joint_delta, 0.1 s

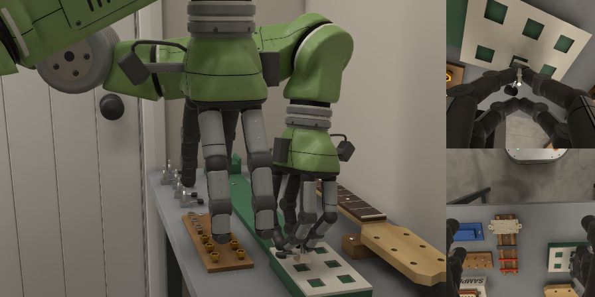R joints -16 -52 95 72 114 155 40, 371 -115 1055, 0 0 -100, 0 100 0, 126, tips 18 -74 147, 18 74 147, -18 74 147, -18 -74 147. L joints -16 4 50 43 144 129 -99, 507 31 932, -14 -15 -98, 36 -93 9, 3, tips 18 7 146, 18 -11 147, -18 -7 146, -18 4 146. Torso joints 823. Base. Camera 258 -579 1222, 23 94 -24, 97 -24 0

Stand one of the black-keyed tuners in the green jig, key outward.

R500503493502503497503500 L504513489483512491494497t500491496i500514494m500511495r500488494 T502 B500500500
